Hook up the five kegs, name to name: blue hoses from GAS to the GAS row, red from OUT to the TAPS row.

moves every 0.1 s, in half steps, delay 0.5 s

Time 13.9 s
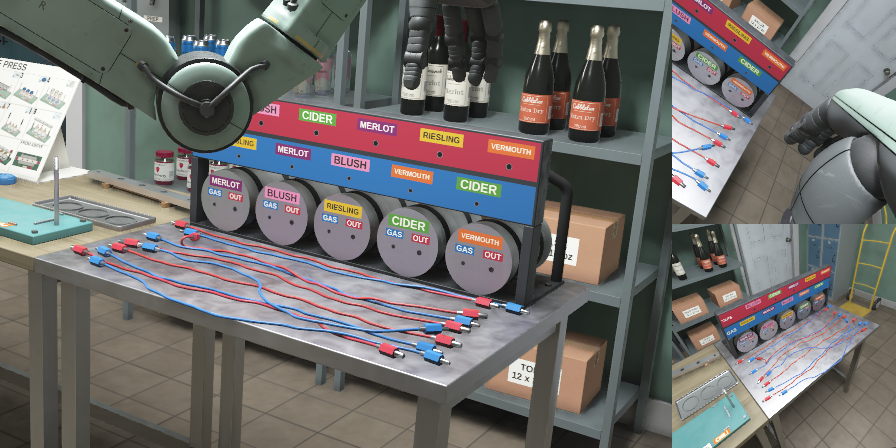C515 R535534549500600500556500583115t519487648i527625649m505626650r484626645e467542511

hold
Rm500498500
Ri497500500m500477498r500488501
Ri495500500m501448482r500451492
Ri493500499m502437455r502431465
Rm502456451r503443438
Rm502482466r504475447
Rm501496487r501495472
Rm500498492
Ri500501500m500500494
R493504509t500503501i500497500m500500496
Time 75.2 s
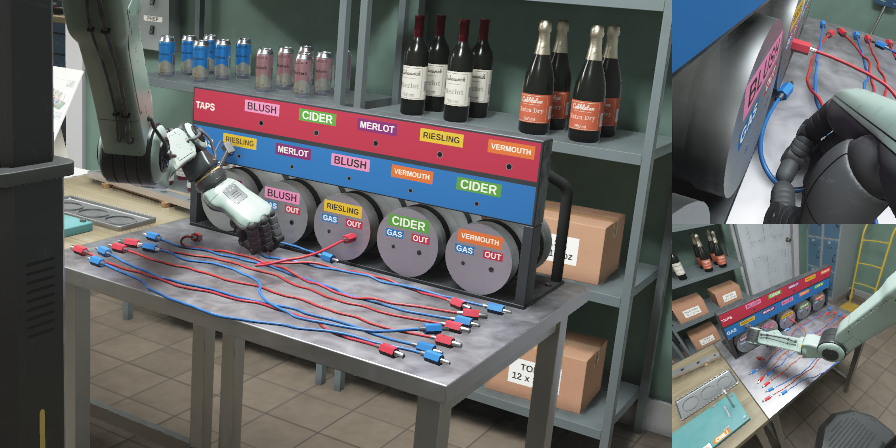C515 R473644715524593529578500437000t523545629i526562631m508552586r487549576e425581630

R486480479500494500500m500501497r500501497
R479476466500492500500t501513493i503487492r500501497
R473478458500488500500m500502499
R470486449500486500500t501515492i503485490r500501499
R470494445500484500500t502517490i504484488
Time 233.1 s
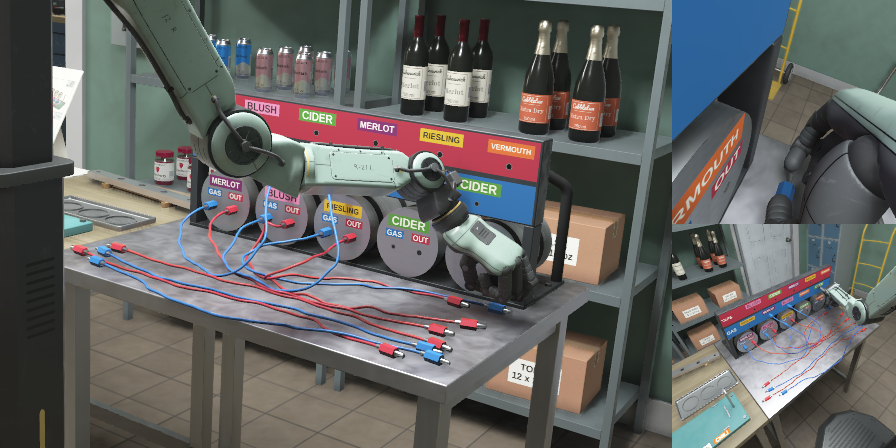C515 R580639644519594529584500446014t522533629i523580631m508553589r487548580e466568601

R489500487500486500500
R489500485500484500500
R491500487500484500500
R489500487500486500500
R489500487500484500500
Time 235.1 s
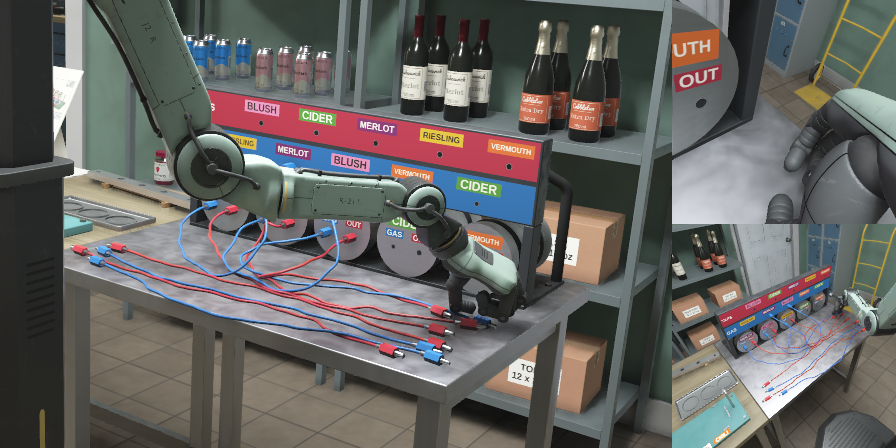C515 R572642635505594534599500488013t522533628i523579631m508553589r487548580e458574589

R492500499502538502500
R494500500502538502500
R494500500502536500500
R496498500502536500500
R496498502502536502500
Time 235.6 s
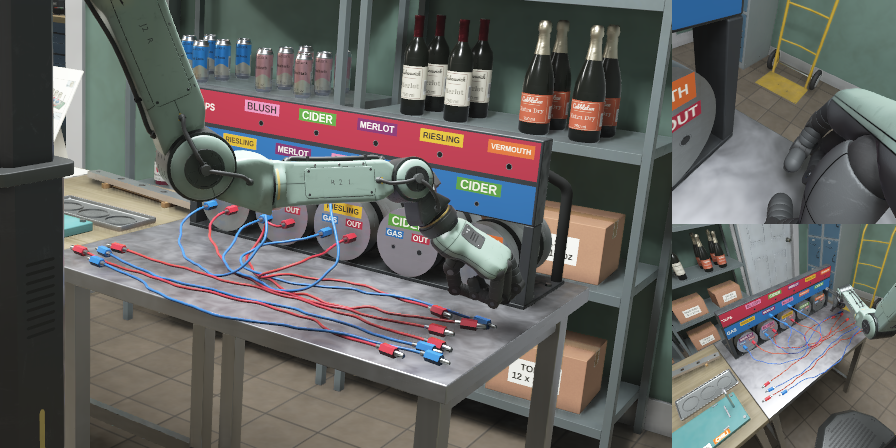C515 R571636635513593533591501459012t522534629i523579631m508553590r487548580e455575591

R494498500502536502500
R494500500500536500500
R496500500500538500500
R494498502502538500500
R494498502502536500500
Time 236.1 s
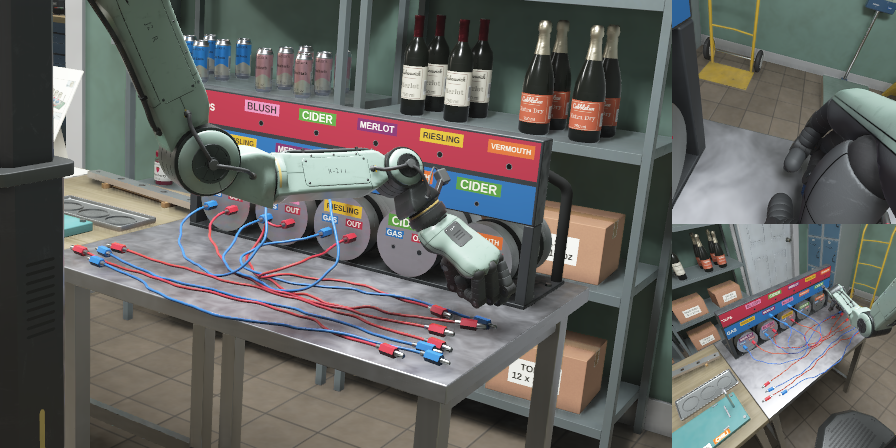C515 R569636634524593529571503430012t522534629i523579631m508553590r487548580e456574595

R494500502502536500500
R496498500502536500500
R496498500502534500500
R496498502502532500500
R496500502500526500500
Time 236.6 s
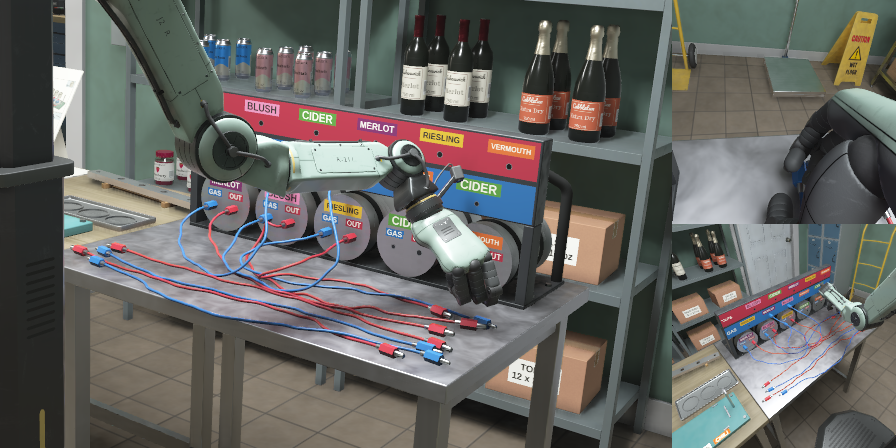C515 R568636634533592520542505409012t522534629i523579631m508553590r487548580e461571602

R498500500500518500500
hold
R500498500500502502500
hold
hold
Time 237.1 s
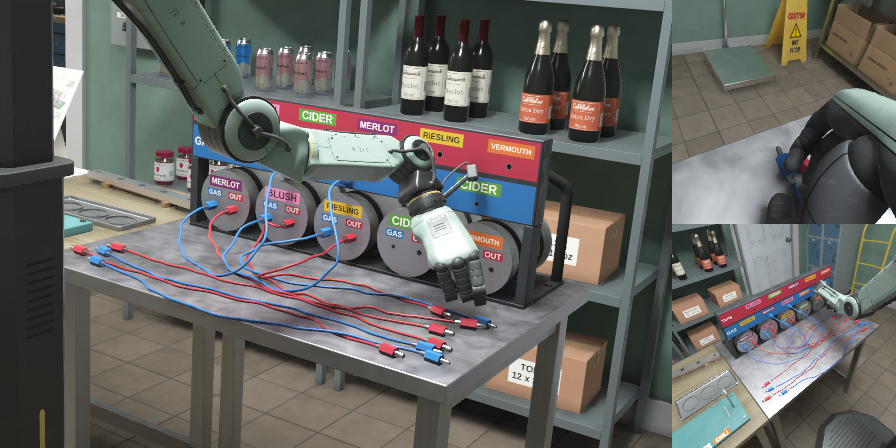C515 R567635634539592510511507401012t522534629i523579631m508553590r487548580e468564610

R495506486504506502500
R492510469506512502500
R490514455508516505500
R486516449509520507500
R488522455508516505500
